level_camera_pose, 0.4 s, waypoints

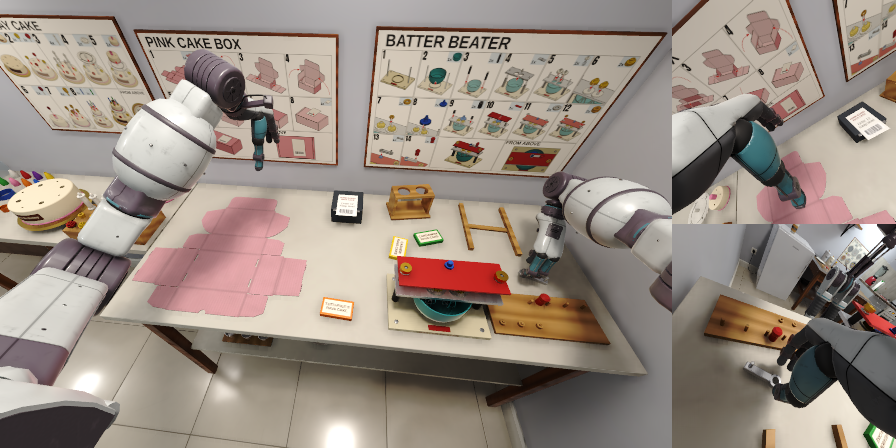R 620 695 470, 1 100 0, -50 0 -87, 34, tips 22 31 153, 34 85 154, 9 85 154. L -199 400 665, 0 100 0, -12 0 -99, 119, tips 21 13 152, 30 -130 154, 6 -130 154. Base. Camera 748, 0 73 68, 100 0 0
R655674367501600500450500413034t500500500i500500500m500500500 L450600416500600500488500401119t500500500i500500500m500500500 B500500500

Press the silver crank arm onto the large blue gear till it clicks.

R655680368500600501451501413034m500499500
